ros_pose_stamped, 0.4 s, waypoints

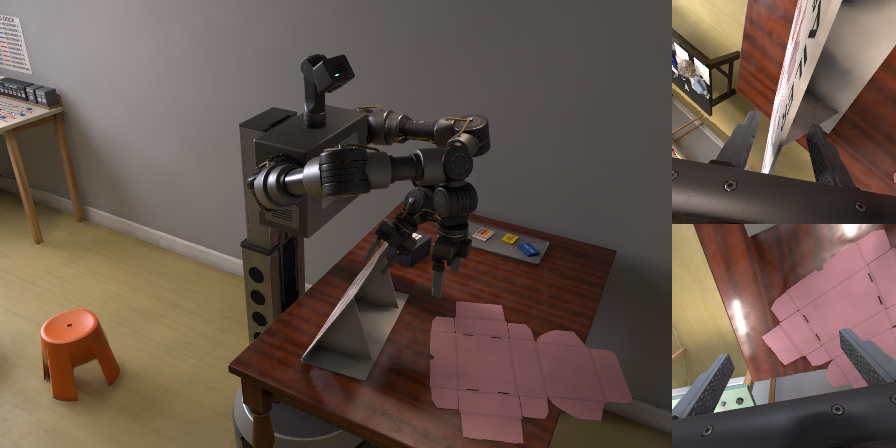R 569 -269 361, 0 0 -100, 0 100 0, 110. L 321 -128 239, -40 -43 -81, 86 11 -49, 50. Base. Camera 921 -1431 1184, -42 76 -50, 87 49 1
right_pose: {position: {x: 0.5693, y: -0.2693, z: 0.3608}, orientation: {x: 0.000, y: -1.000, z: 0.000, w: 0.000}}
right_gripper: {position: 0.1100}
left_pose: {position: {x: 0.3211, y: -0.1282, z: 0.2392}, orientation: {x: -0.590, y: -0.745, z: 0.310, w: 0.025}}
left_gripper: {position: 0.0504}
base: {forward: 0.0000, left: 0.0000, turn_left: 0.000}

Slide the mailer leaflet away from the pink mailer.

right_pose: {position: {x: 0.5689, y: -0.2692, z: 0.3606}, orientation: {x: 0.000, y: -1.000, z: 0.000, w: 0.000}}
left_pose: {position: {x: 0.3211, y: -0.1282, z: 0.2390}, orientation: {x: -0.590, y: -0.745, z: 0.310, w: 0.025}}
left_gripper: {position: 0.0000}
